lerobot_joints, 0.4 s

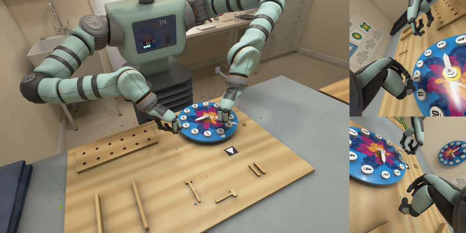R joints 61 59 -55 118 75 -70 52, 490 -119 69, -1 0 -100, 77 64 0, 9, tips 14 24 91, 15 55 92, 5 37 62. L joints 105 51 -106 99 93 -30 28, 543 55 78, 0 1 -100, -58 81 0, 0, tips 15 -29 91, 16 -46 92, 5 -37 55. Torso joints 204. Base. Camera 915 -239 480, -74 25 -62, 40 91 -10
{"right_j1.pos": 61.0, "right_j2.pos": 59.5, "right_j3.pos": -55.2, "right_j4.pos": 117.9, "right_j5.pos": 75.3, "right_j6.pos": -70.4, "right_j7.pos": 52.0, "right_grip.pos": 11, "right_thumb_x.pos": 14.1, "right_thumb_y.pos": 24.2, "right_thumb_z.pos": 90.8, "right_index_x.pos": 14.8, "right_index_y.pos": 54.9, "right_index_z.pos": 91.6, "right_middle_x.pos": 5.5, "right_middle_y.pos": 36.5, "right_middle_z.pos": 61.9, "left_j1.pos": 104.6, "left_j2.pos": 51.4, "left_j3.pos": -105.5, "left_j4.pos": 98.8, "left_j5.pos": 93.2, "left_j6.pos": -29.7, "left_j7.pos": 27.7, "left_grip.pos": 0, "left_thumb_x.pos": 14.8, "left_thumb_y.pos": -29.4, "left_thumb_z.pos": 90.5, "left_index_x.pos": 16.1, "left_index_y.pos": -45.9, "left_index_z.pos": 91.6, "left_middle_x.pos": 5.4, "left_middle_y.pos": -36.6, "left_middle_z.pos": 55.1, "t1.pos": 204.4, "forward.pos": 0.0, "left.pos": 0.0, "turn_left.pos": 0.0}

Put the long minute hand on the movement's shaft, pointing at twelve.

{"right_j1.pos": 61.0, "right_j2.pos": 59.5, "right_j3.pos": -55.2, "right_j4.pos": 117.9, "right_j5.pos": 75.2, "right_j6.pos": -70.4, "right_j7.pos": 52.1, "right_grip.pos": 11, "right_thumb_x.pos": 14.2, "right_thumb_y.pos": 24.3, "right_thumb_z.pos": 90.9, "right_index_x.pos": 14.5, "right_index_y.pos": 54.7, "right_index_z.pos": 90.8, "right_middle_x.pos": 5.5, "right_middle_y.pos": 36.5, "right_middle_z.pos": 61.5, "left_j1.pos": 93.8, "left_j2.pos": 51.6, "left_j3.pos": -90.7, "left_j4.pos": 97.9, "left_j5.pos": 123.3, "left_j6.pos": -44.2, "left_j7.pos": -21.7, "left_grip.pos": 0, "left_thumb_x.pos": 14.9, "left_thumb_y.pos": -33.3, "left_thumb_z.pos": 88.9, "left_index_x.pos": 16.6, "left_index_y.pos": -42.0, "left_index_z.pos": 89.6, "left_middle_x.pos": 5.4, "left_middle_y.pos": -36.6, "left_middle_z.pos": 55.0, "t1.pos": 204.4, "forward.pos": -0.1, "left.pos": 0.0, "turn_left.pos": 0.0}
